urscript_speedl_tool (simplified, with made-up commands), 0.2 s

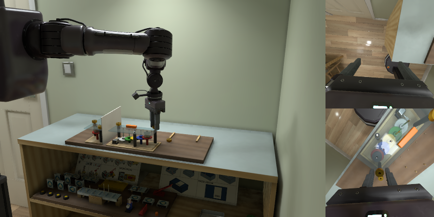R -36 389 1174, 0 100 0, -46 0 89, 32. L -799 207 1456, 0 100 0, 95 0 -32, 110. Base. Camera 497, 0 25 97, 100 0 0

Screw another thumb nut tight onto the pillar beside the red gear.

right: speedl(in_tool([0.000, 0.000, 0.000, -0.03, -0.02, -1.50]), a=5)
right: rq_move(180)
left: speedl(in_tool([0.000, 0.000, 0.000, 0.00, 0.00, 0.00]), a=5)
left: rq_move(0)
set_base([0.000, 0.000, 0.00])
